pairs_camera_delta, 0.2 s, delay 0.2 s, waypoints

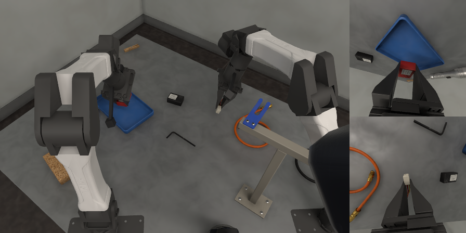R 150 -35 907, -29 68 67, -95 -31 -9, 11. L -176 -46 895, 9 19 98, -98 -15 12, 34. Camera 741, 0 -63 -78

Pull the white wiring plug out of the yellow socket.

R: position x=+3 y=+10 z=+10 rotation rx=+0.1 ry=+2.1 rz=-0.4 grip=-10 | L: position x=-16 y=+3 z=+13 rotation rx=+1.4 ry=-2.3 rz=-2.0 grip=-10
